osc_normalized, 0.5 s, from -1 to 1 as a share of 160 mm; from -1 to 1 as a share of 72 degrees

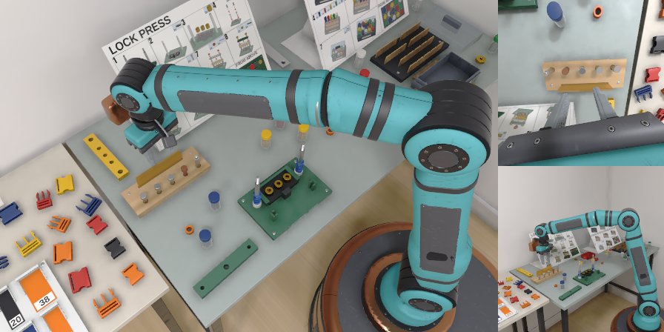R 760 131 117, -1 0 -100, 18 98 0, 45. Camera 304 525 949, 26 -47 -84, -88 -48 0

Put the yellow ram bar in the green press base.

[0.702, 0.112, -0.205, -0.025, -0.070, -0.068, 0.19]
